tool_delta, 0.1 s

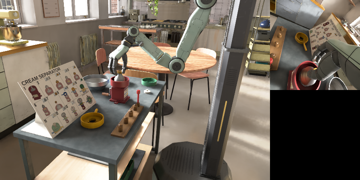R -90 393 1253, 0 100 0, -76 0 -65, 42, tips 21 22 150, 31 84 150, 8 83 150, -13 49 79. Base. Camera 599, 1 38 93, 100 -3 0

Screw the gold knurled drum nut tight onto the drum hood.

R498516500500500492494t501506499i500500500m500500500r500500500 B500500500
